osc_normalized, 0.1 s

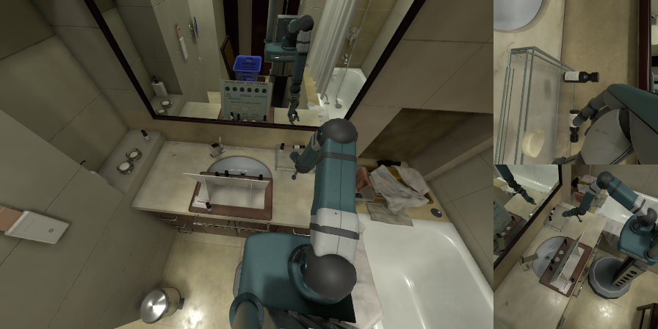R 669 -59 917, 38 -52 -76, 80 60 -1, 33, tips 15 14 125, 15 80 126, 6 44 74. Base. Head 8 55. Camera 12 183 1755, 57 8 -82, 14 -99 0

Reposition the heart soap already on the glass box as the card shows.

[0.005, -0.007, -0.019, 0.000, 0.000, 0.000, 0.30, 0.000, 0.000, 0.000, 0.000, 0.000, 0.000, 0.000, 0.000, 0.000, 0.000, 0.000, 0.000, 0.000, 0.000]
